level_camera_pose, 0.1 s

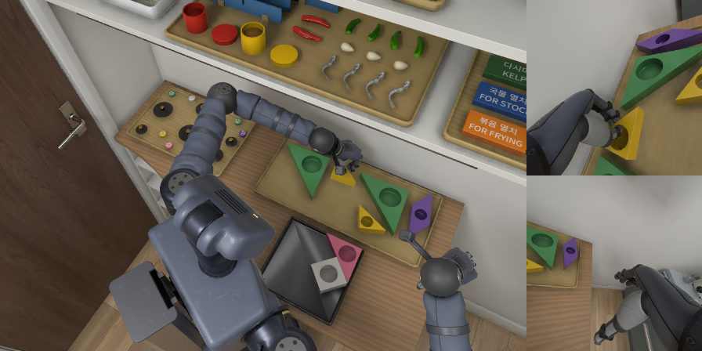R 392 966 297, 0 100 0, 84 0 55, 96, tips 15 -12 123, 21 106 124, 4 106 125, -13 107 122, -28 104 102. L 240 1146 702, 1 100 0, -95 0 -31, 0, tips 15 -38 124, 23 -53 125, 7 -52 125, -10 -41 57, -21 -40 52. Base. Camera 2043, -3 86 51, 100 3 0
R598742324500600500584500555096t500500500i500500500m500500500r500500500l500500500 L560786426501600500405500469000t500500500i500500500m500500500r500500500l500500500 B500500500

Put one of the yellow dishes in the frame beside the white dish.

L557780419500600500408500461000t501486495i498508497m499506497l500499499
